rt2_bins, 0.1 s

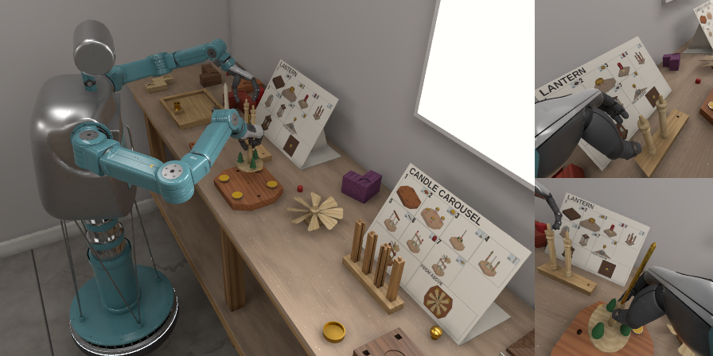R 564 -123 166, -4 36 -93, 98 18 3, 3, tips 15 34 124, 16 60 125, 6 45 63. L 614 202 183, -4 -37 -93, -100 9 0, 47, tips 15 -15 125, 21 -78 125, 4 -77 126. Base. Camera 298 -1543 1084, 18 79 -59, 97 -22 0

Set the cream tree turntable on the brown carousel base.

0 125 122 126 128 127 133 255 128 128 128 128 128 128 128 128 128 128 128 128 128 128 128 128 128 128 128 128 128 128 128 128 128 128 128 128
